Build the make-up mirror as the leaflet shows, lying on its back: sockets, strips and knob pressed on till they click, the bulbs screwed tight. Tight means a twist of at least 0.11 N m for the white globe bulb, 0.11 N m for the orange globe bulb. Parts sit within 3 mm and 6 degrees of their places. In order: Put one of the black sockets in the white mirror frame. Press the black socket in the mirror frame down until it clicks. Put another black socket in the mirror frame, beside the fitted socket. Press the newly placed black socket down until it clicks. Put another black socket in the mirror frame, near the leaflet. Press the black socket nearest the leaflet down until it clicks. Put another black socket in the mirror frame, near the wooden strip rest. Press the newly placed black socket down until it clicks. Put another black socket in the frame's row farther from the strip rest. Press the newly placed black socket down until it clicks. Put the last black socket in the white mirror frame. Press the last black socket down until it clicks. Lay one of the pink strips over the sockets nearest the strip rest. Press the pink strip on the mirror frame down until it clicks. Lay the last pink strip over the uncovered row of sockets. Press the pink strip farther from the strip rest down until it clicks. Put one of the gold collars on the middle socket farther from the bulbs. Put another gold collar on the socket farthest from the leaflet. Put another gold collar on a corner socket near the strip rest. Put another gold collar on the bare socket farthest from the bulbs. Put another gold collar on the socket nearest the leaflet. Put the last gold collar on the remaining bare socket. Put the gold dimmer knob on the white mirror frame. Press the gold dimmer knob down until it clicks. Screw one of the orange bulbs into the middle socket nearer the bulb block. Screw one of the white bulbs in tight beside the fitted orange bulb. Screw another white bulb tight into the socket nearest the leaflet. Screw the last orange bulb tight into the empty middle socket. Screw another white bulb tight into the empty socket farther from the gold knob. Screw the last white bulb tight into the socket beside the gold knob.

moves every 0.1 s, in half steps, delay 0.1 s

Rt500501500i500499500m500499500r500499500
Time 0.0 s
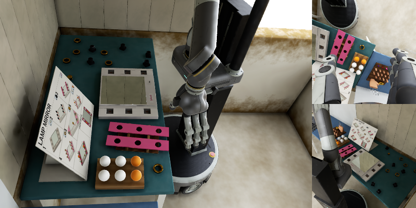C547 R546689404500600500541500409152t500408676i530590678m500590678r470590678e556591498

R496502508t500509500i500491500m500491500r500491500
R489506519t500512500i500488500m500488500r500488500
R474512538t500511499i500489499m500489499r500489499
R458520561t500508499i500490499m500490499r500490499
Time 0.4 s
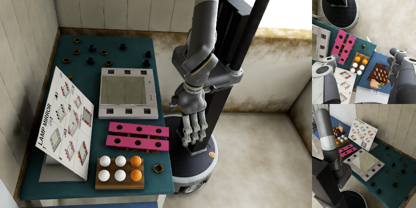C547 R544690407500600500541500409139t500417677i530580679m500580679r470580679e557590499

R449524577t500507500i500489500m500489500r500489500
R445526583t500506500i500488500m500488500r500488500
R443528583t500507500i500488500m500488500r500488500
R443528583t500507499i500488500m500488500r500488500
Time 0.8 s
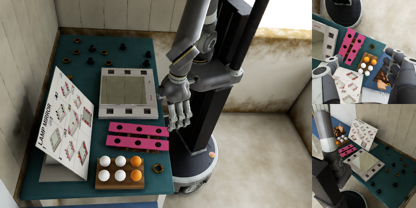C547 R532696424500600500541500409118t500425676i530566678m500566678r470566678e559587509

R443528585t500508499i500488500m500488500r500488500
R445528585t500509499i500488500m500488500r500488500
R445528583t500510500i500488500m500488500r500488500
R443528583t500510500i500488500m500488500r500488500
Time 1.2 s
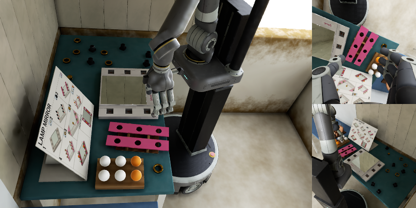C547 R519703443500600499541499409095t500434676i530552678m500552678r470552678e562585517

R443526585t500511500i500488500m500488500r500488500
R443528585t500511500i500488500m500488500r500488500
R443528585t500511500i500488500m500488500r500488500
R445528583t500512500i500488500m500488500r500488500
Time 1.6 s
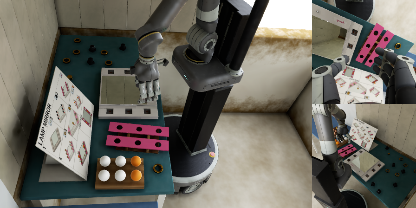C547 R506709462500600499541499409069t500446676i530538678m500538678r470538678e563584521

R445528583t500512500i500495500m500495500r500495500
R443528585t500512500i500495500m500495500r500495500
R443528585t500512500
R443528583t500512500
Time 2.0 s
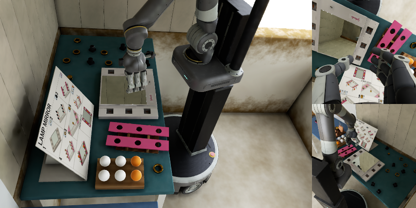C547 R494715480500600499541499409047t500459676i530530678m500530678r470530678e559584522

R443528583t500505499i500497499m500497499r500497499
R445528583t500517495i500490497m500490497r500490497
R443526583t500503500i500499500m500499500r500499500
R443526585t500515496i500494499m500494499r500494499
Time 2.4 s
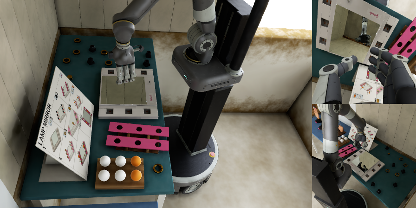C547 R481722499501600500541499409028t500472674i530523676m500523676r470523676e551586523

R445528585t500497503i500505502m500505502r500505502
R445528583t500497502i500504501m500504501r500504501
R443528583
R443528583
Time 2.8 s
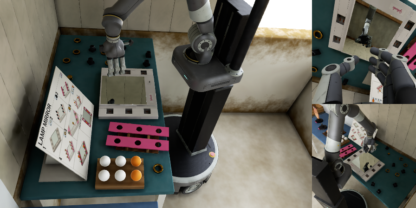C547 R468728518501600500541499409030t500473675i530526678m500526678r470526678e540589526

R443528585
R445528585
R445528583
R443528583
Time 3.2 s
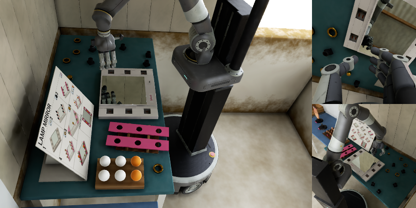C547 R456734537501600500541499409033t500471676i530527678m500527678r470527678e527595532

R443528583
R445528583
R445528583
R443528583
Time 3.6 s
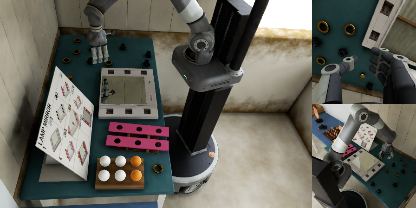C547 R443741555501600500541499409033t500471676i530527678m500527678r470527678e515604540

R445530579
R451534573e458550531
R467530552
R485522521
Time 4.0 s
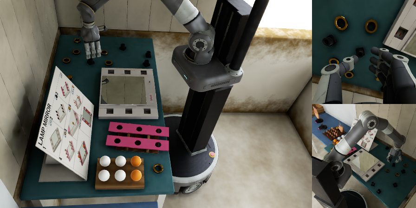C547 R431748572501600500541499409033t500471676i530527678m500527678r470527678e505615549

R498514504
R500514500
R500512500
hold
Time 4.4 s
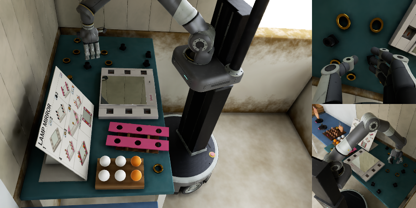C547 R430752574500600500541500409033t500471676i530527678m500527678r470527678e502619551

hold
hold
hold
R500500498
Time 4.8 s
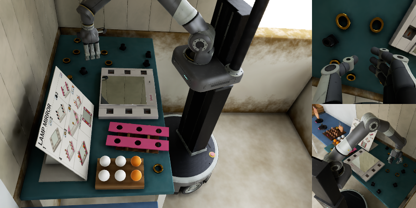C547 R430752574500600500541500409033t500471676i530527678m500527678r470527678e502619551

R497496490
R494492476
R487488453
R480484435
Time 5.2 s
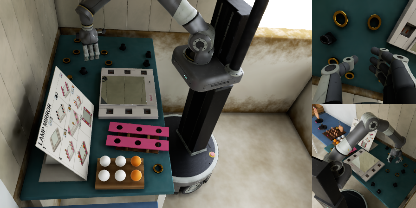C547 R429751570500600500541500409033t500471676i530527678m500527678r470527678e502618549

R478488428
R482498435500498500500
R491512459
R497520486
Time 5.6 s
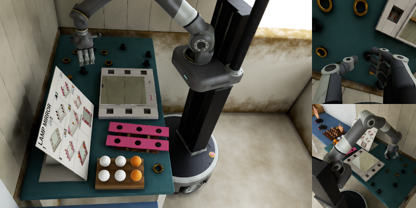C547 R425749555500600500542500409033t500471676i530527678m500527678r470527678e501618542

R500516500
hold
hold
hold
R500500500
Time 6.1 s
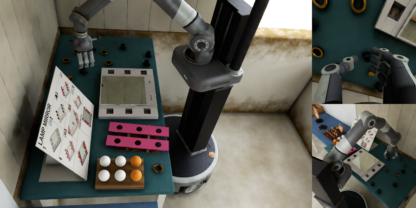C547 R425752555500600500542500409033t500471676i530527678m500527678r470527678e499619541

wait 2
R498494496
R495488490500498500500
R493490482500496500500
R493496480500496500500
R493504486
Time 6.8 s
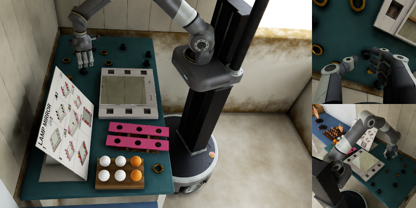C547 R424750553500600500543500410033t500471676i530527678m500527678r470527678e500619540

R496510494500498500500
R500510500
hold
hold
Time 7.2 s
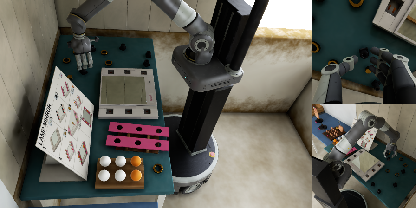C547 R423752551500600500544500410033t500471676i530527678m500527678r470527678e499620540

hold
hold
R500516498
R500530498500498500500t500501500
R500534500t500504499i500498500m500498500r500498500
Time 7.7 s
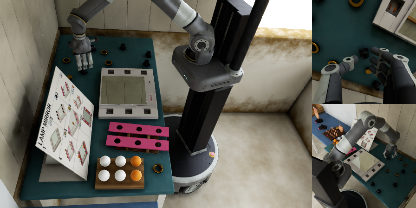C547 R423753551500600500544500410033t500471676i530527678m500527678r470527678e498621540

R500530502t500504500i500497500m500497500r500497500
R502520500t500505500i500495500m500495500r500495500
Rt500504500i500495500m500495500r500495500
R500500500t500503500i500495500m500495500r500495500
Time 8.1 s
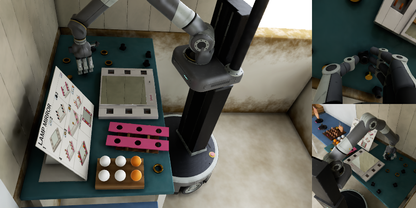C547 R423760551500600500545500411027t500474676i530525678m500525678r470525678e496624541

Rt500503499i500499500m500499500r500499500
Rt500507498i500498499m500497499r500498499
Rt500511496i500497498m500495498r500497498
R500498500
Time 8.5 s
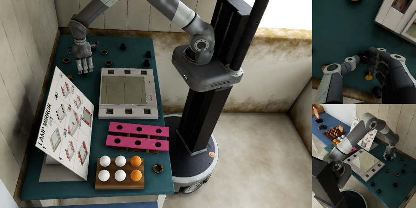C547 R423760551500600500545500411023t500477676i530521678m500523678r470521678e496624541

R502486500t500509497i500496499m500491497r500496499
R508474499502502498500
R528466498504514496500m500489497
R550468497506524496500m500488497
